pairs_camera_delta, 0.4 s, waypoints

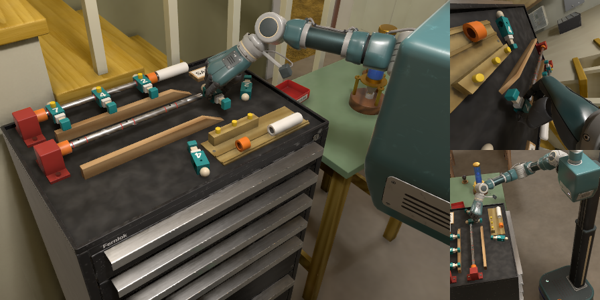R -24 -143 1119, -30 46 84, -80 36 -48, 14, tips 15 25 124, 15 64 125, 6 45 63, -10 41 57, -21 41 52. Base. Camera 651, 2 -77 -64

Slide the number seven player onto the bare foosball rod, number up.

position x=-4 y=+2 z=-3 rotation rx=+0.0 ry=-0.4 rz=-0.3 grip=-14 thumb thumb_x=+1 thumb_y=+16 thumb_z=-5 index index_x=+2 index_y=-16 index_z=-5 middle middle_x=+0 middle_y=+0 middle_z=-1 ring ring_x=+0 ring_y=+0 ring_z=+0 little little_x=+0 little_y=+1 little_z=-1 | base forward=+0 left=+0 turn_left=+0.0
